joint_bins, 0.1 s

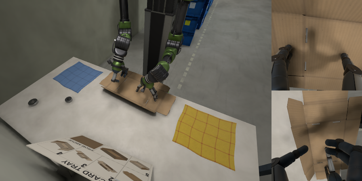R joints -36 14 100 -20 -82 -149, 511 47 118, -5 0 -100, -100 -3 5, 40, tips 0 -29 129, 12 28 130, -12 28 130. L joints 10 -1 101 40 -101 91, 454 215 16, 1 1 -100, 6 -100 0, 126, tips 0 75 146, 12 -74 147, -12 -74 147. Torso joints 652. Base. Camera 947 469 693, -54 -37 -76, -55 83 -2

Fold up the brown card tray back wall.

130 135 117 131 128 128 80 128 128 128 128 128 128 128 128 128 128 128 128 128 128 128 238 128 128 128 128 128 128 128 128 128 128 128 128 128
